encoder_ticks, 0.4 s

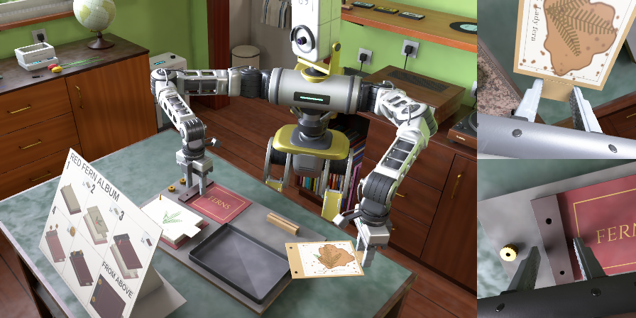R joints 101 68 -105 113 -88 84 -113, 396 -307 874, 0 0 -100, 39 92 0, 48. L joints 107 18 -124 46 -58 82 -50, 603 211 926, 0 0 -100, -95 -33 0, 39. Torso joints 341. Base. Camera 1417 113 1718, -80 -22 -56, -27 96 1
3196,2827,851,3333,1046,3000,757,48,3260,2251,637,2569,1384,2978,1478,39,341,0,0,2048

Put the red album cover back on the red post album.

3191,2827,850,3333,1042,2994,757,48,3260,2251,637,2569,1384,2978,1478,30,341,0,0,2048
